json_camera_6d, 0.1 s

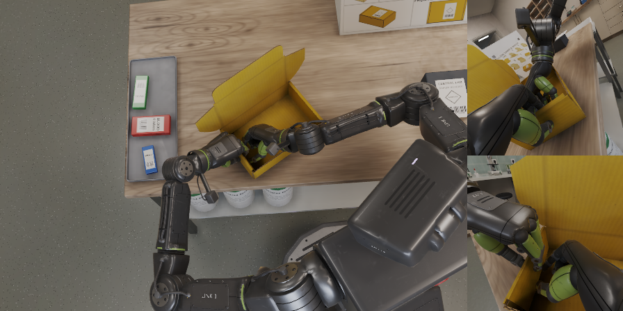R 40 -4 1370, -42 58 69, -54 -78 33, 10, tips 13 29 124, 15 64 125, 7 44 75, -10 40 66, -21 39 60. L 19 2 1341, 35 12 93, -74 64 20, 0, tips 16 -36 122, 16 -57 124, 7 -46 63, -10 -43 56, -22 -42 51. Base. Camera 2179, -10 -32 -94
{"right": {"position": [0.040, -0.004, 1.370], "rotation": [-0.729, 0.239, -0.641, -0.541, -0.776, 0.325], "gripper": 0.010, "thumb": [0.013, 0.029, 0.124], "index": [0.015, 0.064, 0.125], "middle": [0.007, 0.044, 0.075], "ring": [-0.010, 0.040, 0.066], "little": [-0.021, 0.039, 0.060]}, "left": {"position": [0.019, 0.002, 1.341], "rotation": [0.574, 0.759, -0.309, -0.742, 0.641, 0.197], "gripper": 0.000, "thumb": [0.016, -0.036, 0.122], "index": [0.016, -0.057, 0.124], "middle": [0.007, -0.046, 0.063], "ring": [-0.010, -0.043, 0.056], "little": [-0.022, -0.042, 0.051]}, "base": [0.000, 0.000, 0.000]}

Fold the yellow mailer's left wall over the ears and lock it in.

{"right": {"position": [0.037, -0.001, 1.368], "rotation": [-0.723, 0.237, -0.649, -0.546, -0.772, 0.326], "gripper": 0.012, "thumb": [0.020, 0.029, 0.125], "index": [0.015, 0.066, 0.126], "middle": [0.007, 0.044, 0.075], "ring": [-0.010, 0.040, 0.066], "little": [-0.021, 0.039, 0.059]}, "left": {"position": [0.022, 0.002, 1.344], "rotation": [0.572, 0.758, -0.315, -0.737, 0.643, 0.208], "gripper": 0.000, "thumb": [0.021, -0.068, 0.107], "index": [0.023, -0.027, 0.106], "middle": [0.007, -0.045, 0.063], "ring": [-0.010, -0.043, 0.057], "little": [-0.021, -0.042, 0.051]}, "base": [0.000, 0.000, 0.000]}
